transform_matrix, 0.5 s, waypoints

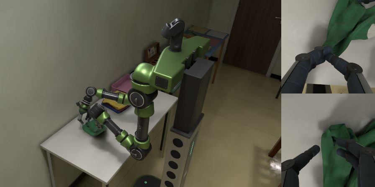R 607 74 85, 3 0 -100, -9 -100 0, 33, tips 0 -25 145, 12 24 146, -12 24 146. L 430 120 162, 17 -14 -98, 18 -97 17, 0, tips 0 -2 143, 12 0 147, -12 -12 145. Base. Camera -398 1185 1328, 38 -74 -55, -86 -50 8
right matrix: 0.996 -0.086 0.031 0.607 -0.086 -0.996 0.000 0.074 0.031 -0.003 -1.000 0.085; gripper: 0.033; thumb: 0.000 -0.025 0.145; index: 0.012 0.024 0.146; middle: -0.012 0.024 0.146
left matrix: 0.968 0.180 0.172 0.430 0.205 -0.969 -0.139 0.120 0.142 0.170 -0.975 0.162; gripper: 0.000; thumb: 0.000 -0.002 0.143; index: 0.012 0.000 0.147; middle: -0.012 -0.012 0.145
base: 0.000 0.000 0.000

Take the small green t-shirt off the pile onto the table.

right matrix: 1.000 0.019 -0.008 0.615 0.019 -1.000 -0.002 0.080 -0.008 0.002 -1.000 0.025; gripper: 0.029; thumb: 0.000 -0.024 0.146; index: 0.012 0.022 0.147; middle: -0.012 0.022 0.147
left matrix: 0.968 0.180 0.172 0.430 0.205 -0.969 -0.138 0.120 0.142 0.169 -0.975 0.162; thumb: 0.000 -0.020 0.132; index: 0.012 0.018 0.137; middle: -0.012 0.000 0.140
